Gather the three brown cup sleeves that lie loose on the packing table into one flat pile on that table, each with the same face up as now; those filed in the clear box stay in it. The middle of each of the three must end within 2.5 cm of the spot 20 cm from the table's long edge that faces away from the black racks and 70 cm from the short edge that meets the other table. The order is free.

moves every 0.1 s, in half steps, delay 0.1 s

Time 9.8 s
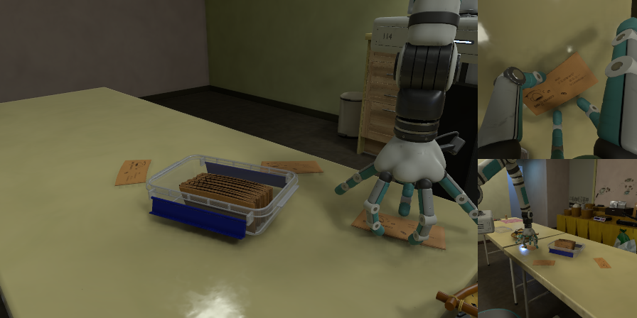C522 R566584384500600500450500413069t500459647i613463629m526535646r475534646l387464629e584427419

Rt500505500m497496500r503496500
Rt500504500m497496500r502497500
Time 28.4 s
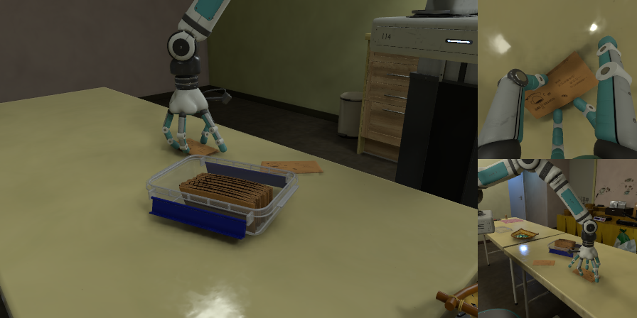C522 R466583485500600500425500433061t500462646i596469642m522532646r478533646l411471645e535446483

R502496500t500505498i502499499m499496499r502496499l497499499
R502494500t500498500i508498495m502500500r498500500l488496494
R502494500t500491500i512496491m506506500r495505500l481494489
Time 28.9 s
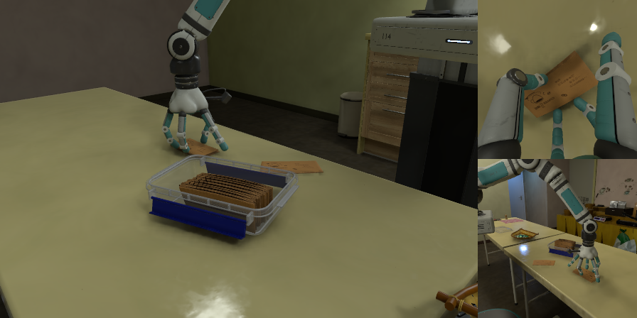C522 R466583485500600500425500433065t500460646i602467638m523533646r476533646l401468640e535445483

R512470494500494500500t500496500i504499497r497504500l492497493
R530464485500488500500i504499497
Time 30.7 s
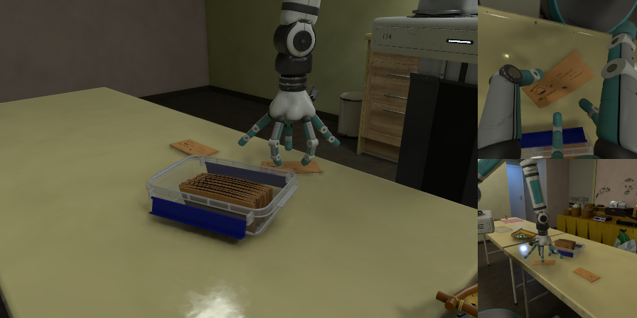C522 R528579451499600500497500400082t500451646i610464631m529540646r471540646l387463629e557419461

hold
hold
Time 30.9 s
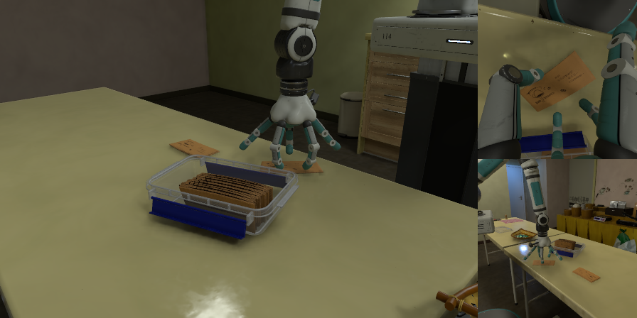C522 R529581451500600500498500400082t500451646i610464631m529540646r471540646l387463629e555421460

hold
hold
R498500502
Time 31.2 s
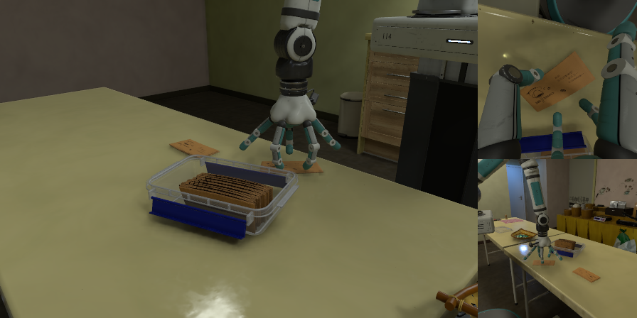C522 R529581451500600500498500400082t500451646i610464631m529540646r471540646l387463629e555421460

hold
hold
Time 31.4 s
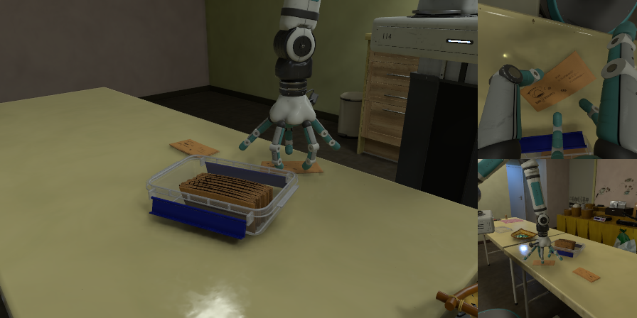C522 R528581451500600500498500400082t500451646i610464631m529540646r471540646l387463629e555421460

hold
R502506502
R502516502
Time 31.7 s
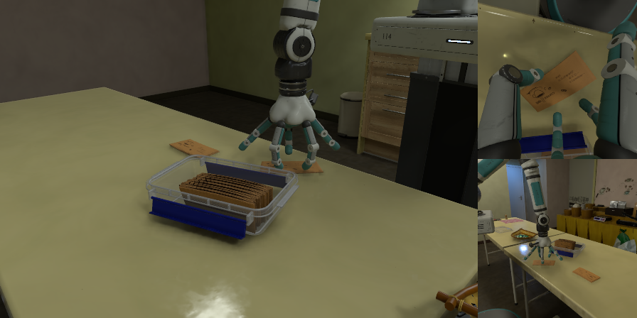C522 R528581451500600500498500400082t500451646i610464631m529540646r471540646l387463629e555421460

R500518502
R500514502
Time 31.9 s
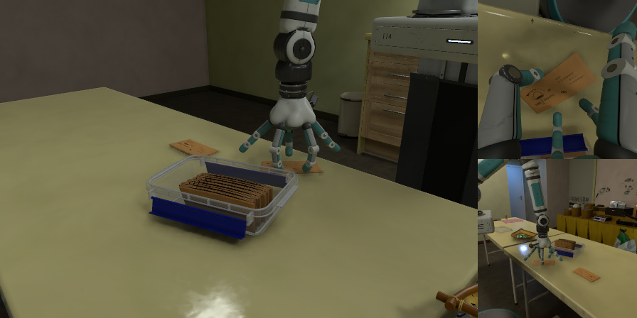C522 R529583451500600500498500400082t500451646i610464631m529540646r471540646l387463629e554422460

R502508502
hold
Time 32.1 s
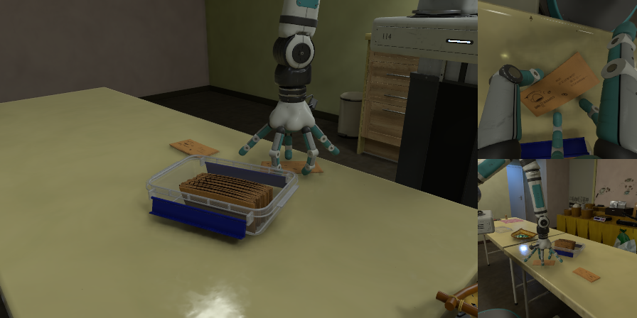C522 R528585451500600500498500400082t500451646i610464631m529540646r471540646l387463629e553424459

Rm500500501
Rr500500501
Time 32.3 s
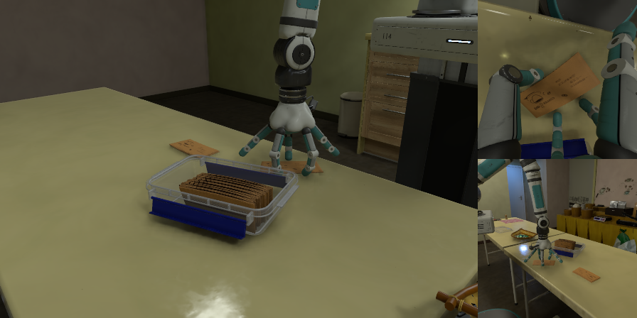C522 R528585451500600500498500400082t500451646i610464631m529540646r471540646l387463629e552424459

Rt500501501i502499498m500499501r500499501
Rt500505500m498496500r503496500
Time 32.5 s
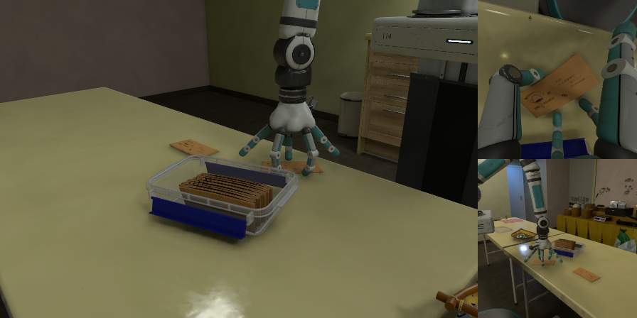C522 R528585451500600500498500400082t500451646i610464631m529540647r471540646l387463629e552424459

R500502502t500508500m496494500r505494500
Rt500511500m493491500r506491500
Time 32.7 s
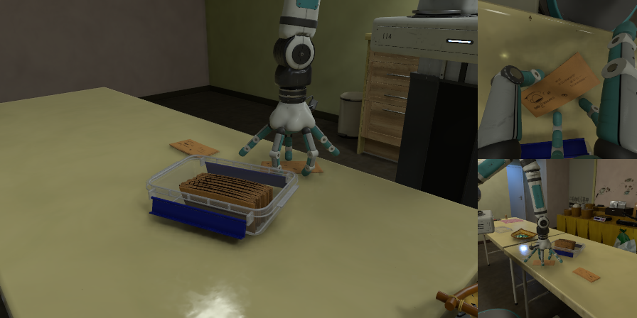C522 R528585451500600500498500400076t500455647i611464631m528538647r473537646l387463629e552424459

R502502502t500511500m493491500r507490500
Rt500504500m493491500r502496500
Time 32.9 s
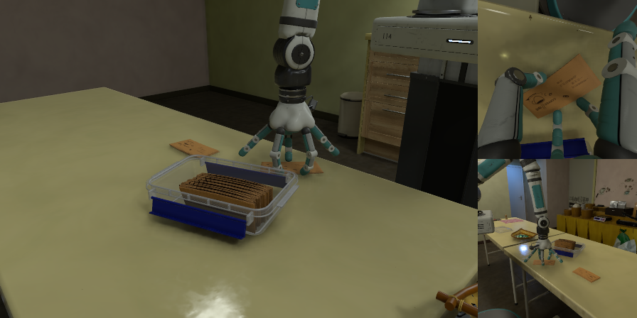C522 R528585451500600500498500400066t500460647i611464631m525534647r476534647l387463629e553424459

Rt500505499m497497499r503496499l501500501
Rt500507498i499500501m496494498r505494498l504501504
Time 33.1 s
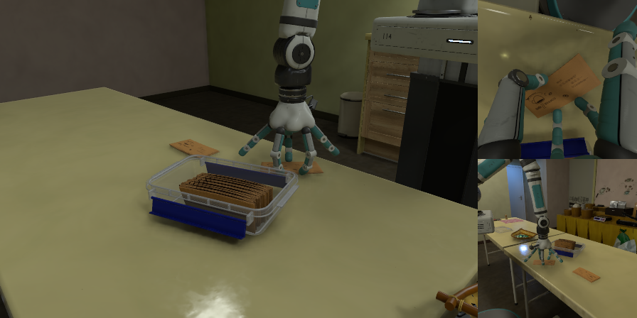C522 R528585450500600500498500400064t500462647i611464631m524533648r476533647l387463629e553424459

Rt500508497i495502504m496494497r505493497l506502505
Ri493502506r505493498l507502506
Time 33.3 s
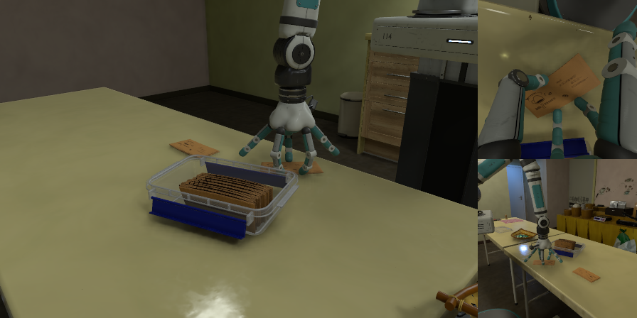C522 R528585450500600500498500400062t500463646i609464633m523533647r477533647l390464632e553424459

Ri493502505l506502505
Ri494502505l506502505
